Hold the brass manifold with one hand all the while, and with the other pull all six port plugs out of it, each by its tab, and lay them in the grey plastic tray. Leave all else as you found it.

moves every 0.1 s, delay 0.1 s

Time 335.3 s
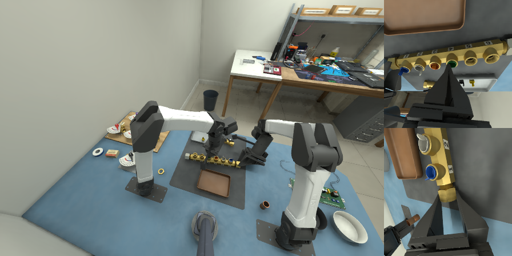C545 R563660332464585461512545588031 L528648338519596522424500565000

L510472503505535490500
L506472502504536491500
L504472500504535491500
L507464502505533490500
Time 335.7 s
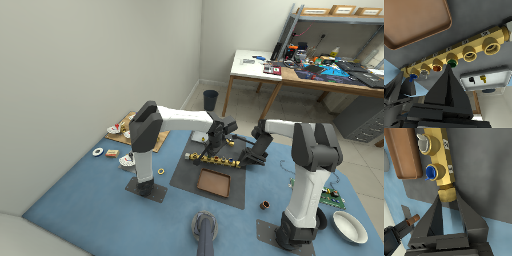C545 R563660332464585461512545588031 L528647338523596516443500582000

L511457504506529487500
L512460505506522488500
hold
L508480503
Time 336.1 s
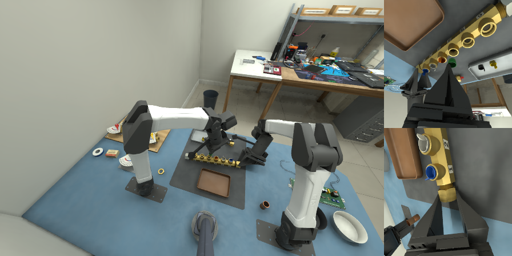C545 R563660332464585461512545588031 L529639339534593515463499593000

hold
L504488503500504496500
L502493508499508501500
L501497517497513506500
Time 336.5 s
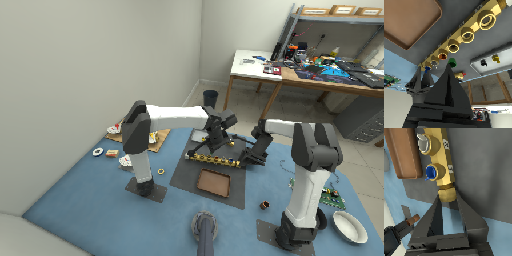C545 R563660332464585461512545588031 L529639339534593514466498594000

L504498531497516508500
L508504542497519509500
L507509550497520508500
L507511555497520506500
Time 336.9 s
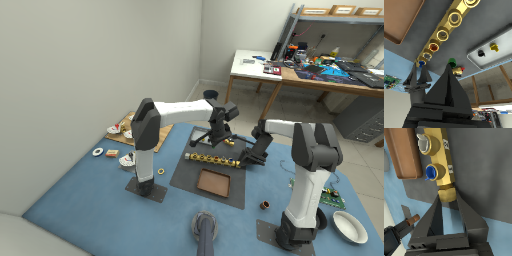C545 R563660332464585461512545588031 L533638351531594511477497597000

L507513559498520504500
L507518562498519502500
L507527562499516500500
L506537559500513499500
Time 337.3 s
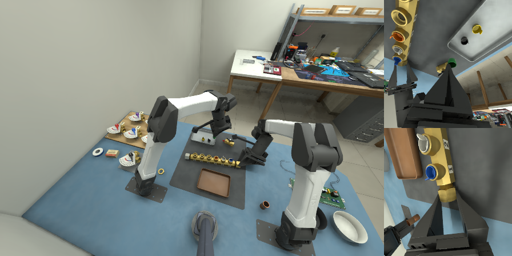C545 R563660332464585461512545588031 L536641370531595508490495599000

L500547543498509501500
L496552526496507503500
L497545513495506502500
L499535505496505501500
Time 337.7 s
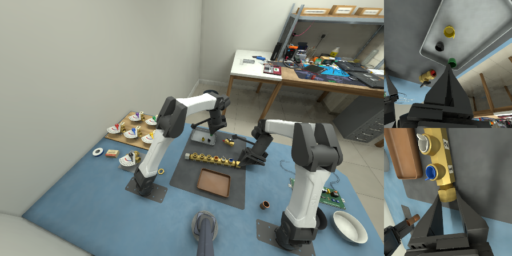C545 R563660332464585461512545588031 L533654381527596504495497600000

L499526500
L499521498497502500500
hold
L500515499497501500500
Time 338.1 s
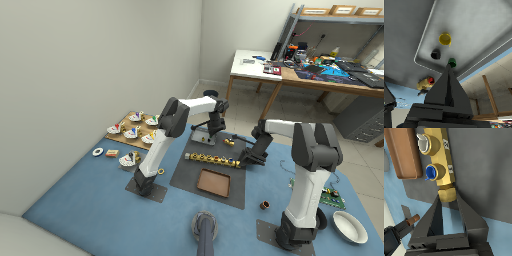C545 R563660332464585461512545588031 L533657381527596503497498600000

L500514500
hold
L499512499497501500520
L492505498498501503500
L486494497499502506500
L487473494502504506500
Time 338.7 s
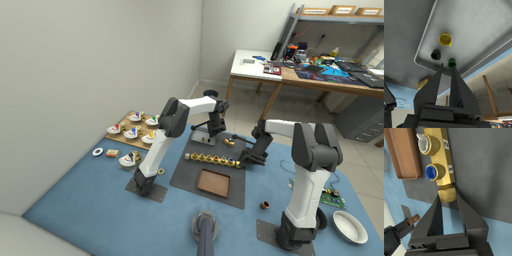C545 R563660332464585461512545588031 L533657380527596503497498600020

L489452488505508504500
L488442478507512505500
L485439465507516505500
L482444449507521507500
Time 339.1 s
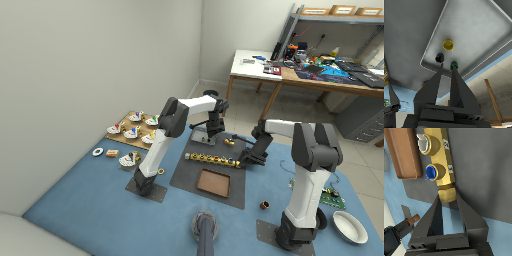C545 R563660332464585461512545588031 L530651377521598501502498600020

L477457436505523510500
L472476430503524515500
L474490431502524517500
L488501438503523517500
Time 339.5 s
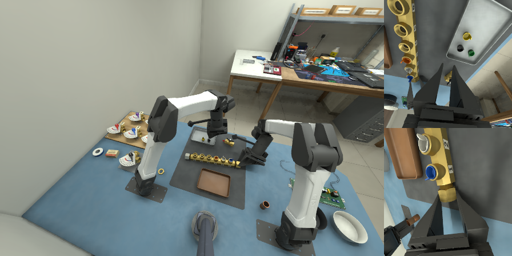C545 R563660332464585461512545588031 L527639359517599502523494597020

L505508445504521514500
L525511454505519508500
L536516463506516503500
L529527475504511504500
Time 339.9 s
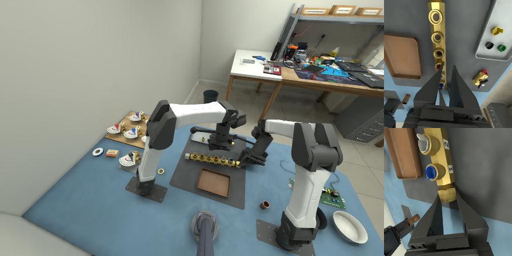C545 R563660332464585461512545588031 L530640341507600501544496590020

L518534486503507505500
L508532496503503505500
L501526501
L496522502502500504500
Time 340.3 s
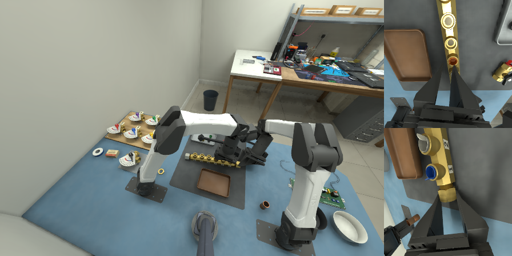C545 R563660332464585461512545588031 L535647335504600501552497585020

L495519502
hold
hold
hold
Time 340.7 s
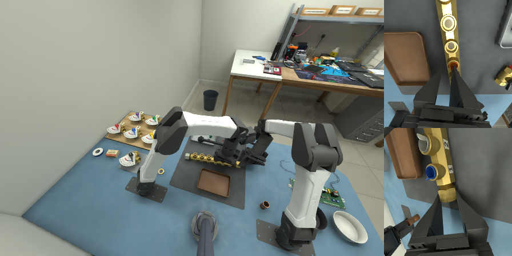C545 R563660332464585461512545588031 L535649335502600501552498585020

hold
L498511502502500503480
hold
hold
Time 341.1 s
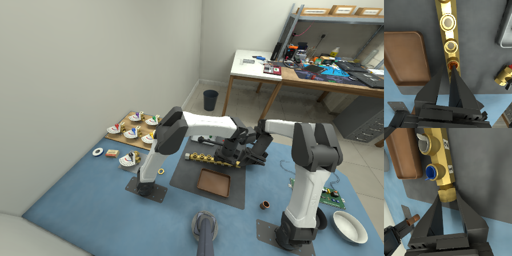C545 R563660332464585461512545588031 L535649335503600502552496585000

hold
L496509501501498503500
L497500502501491502500
L497490504501483500500
L497483504501475500500
L498478503501470499500
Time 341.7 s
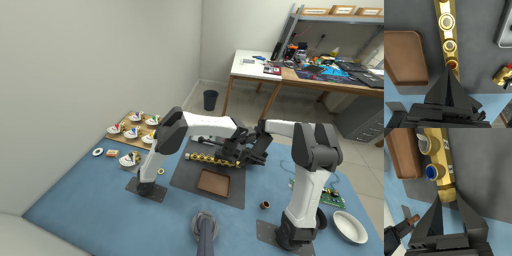C545 R563660332464585461512545588031 L535649336503600503548496588000

L501473505501468497500
L503469507502469495500
L503469507502475495500
hold
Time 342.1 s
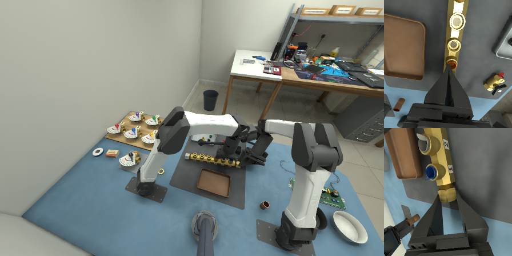C545 R563660332464585461512545588031 L535646336503600503525497597000

hold
hold
L487488507500500500500
L480485513499506498500
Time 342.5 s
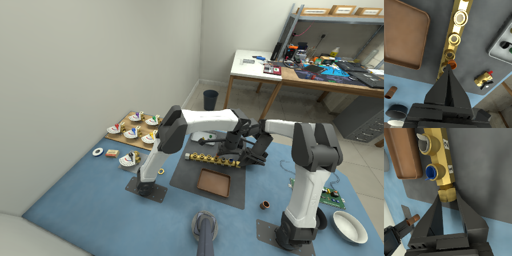C545 R563660332464585461512545588031 L536643337506600504515496599000

L471484525499506497500
L461487536499504497500
L457498545497500500500
L457512551495498504500
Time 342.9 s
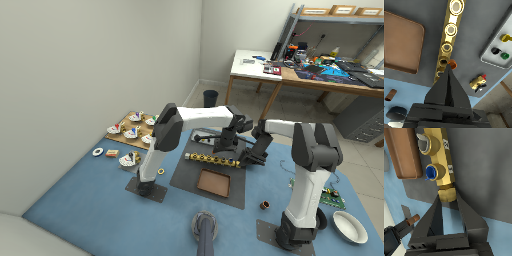C545 R563660332464585461512545588031 L528641344505600503517496599000

L470517559497496502500
L484518566499495498500
L492525570501494496500
L497531572501494495500
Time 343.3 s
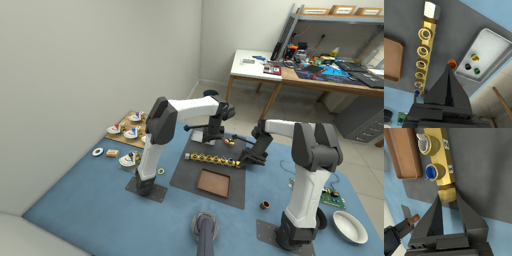C545 R563660332464585461512545588031 L517643361502600502508498600000

L494538558500495496500
L489542539498496499500
L489540519496498500500
L493535506496500501500
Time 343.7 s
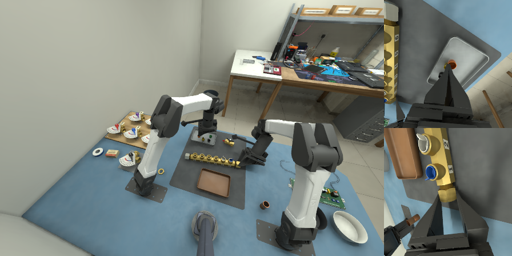C545 R563660332464585461512545588031 L513652377503600503500497600000

L495529498
L498524496
L500519497496501500500
hold
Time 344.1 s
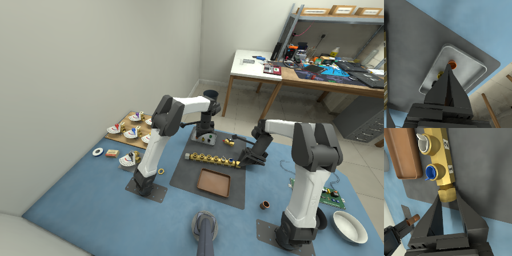C545 R563660332464585461512545588031 L511657378501600502499498600000

hold
hold
L499493497498499499520
L500475496500496497500
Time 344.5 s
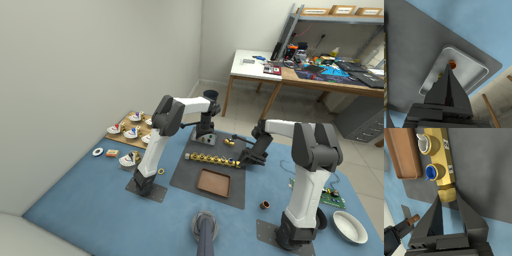C545 R563660332464585461512545588031 L511658378501600501499499600000

L513462496504494492500
L530452495508492485500
L546447485512490479500
L556448470512490474500
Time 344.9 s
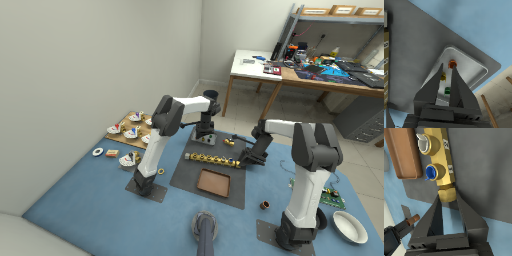C545 R563660332464585461512545588031 L512653377503600503495497600020

L564455455511490470500
L564466445508490468500
L561477441503490467500
L561482443501490466500
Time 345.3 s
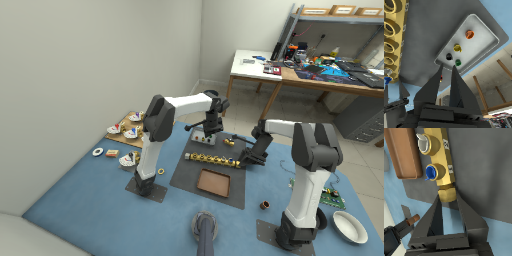C545 R563660332464585461512545588031 L527641365525596515488488599020

L557484445498491466500
L552484445497493467500
L544486448496496470500
L536492453495498475500
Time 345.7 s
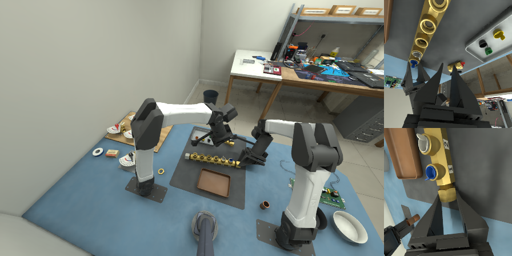C545 R563660332464585461512545588031 L540640348546587517481492598020

L525509464495499483500
L515525475495499491500
L507529485495499496500
L503525491496499498500
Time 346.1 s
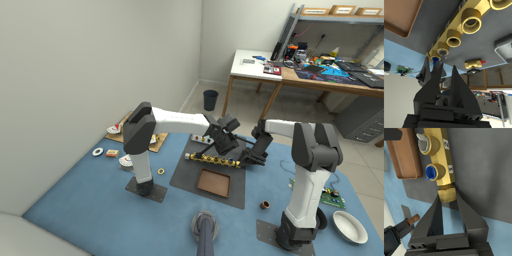C545 R563660332465585461512545588031 L545645338556581514479498598020

L504518494
L504516495497500499500
hold
hold
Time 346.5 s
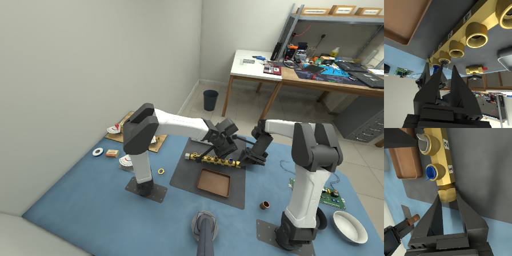C545 R563660332465585461512545588031 L545648337557581514478498598020

L502512494
hold
L501512494497501501480
hold
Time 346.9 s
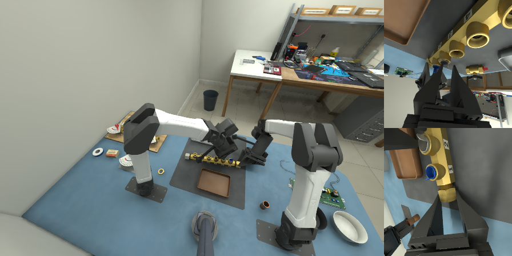C545 R563660332465585461512545588031 L545648337558581514478498598018

hold
hold
L501509495497500500500
L503498499499494497500
L506484503500487493500
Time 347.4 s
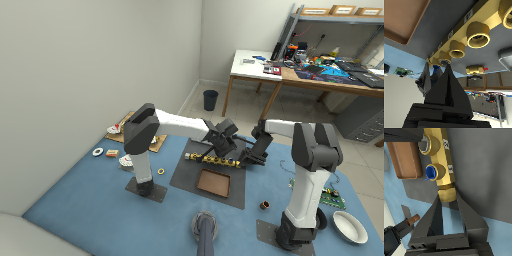C545 R563660332465585461512545588031 L545648337558581514478499598000

L509472506502480489500
L512463508503474486500
L513461508504470486500
L514461509504467486500
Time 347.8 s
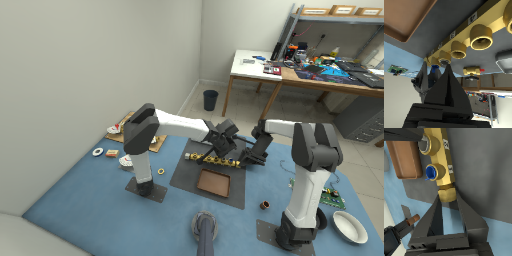C545 R563660332465585461512545588031 L545647338555581521465499594000

L519456508504465484500
L523452507504465483500
L525451507504472482500
L525453507504480483500
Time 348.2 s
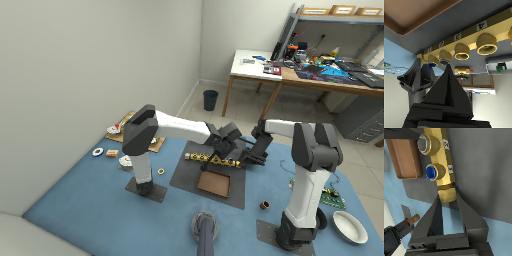C545 R563660332465585461512545588031 L544646337548580536442499581000

hold
hold
L500481511501498496500
L486491519499502504500
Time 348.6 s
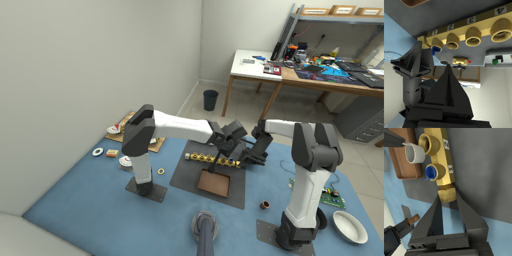C545 R563660332465585461512545588031 L549640339550575543433502574000

L478497536498500507500
L474503552497497508500
L476503565498493505500
L479504570498491502500
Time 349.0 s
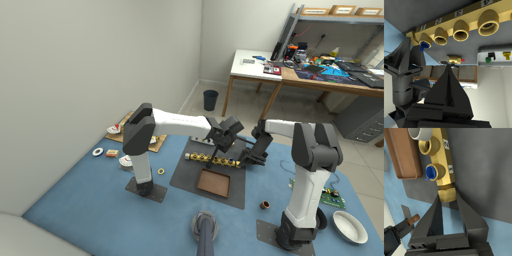C545 R563660332465585461512545588031 L543640349545577544430500571000

L480509571498490500500
L478512571498490499500
L478514571499489497500
L479518568500489496500
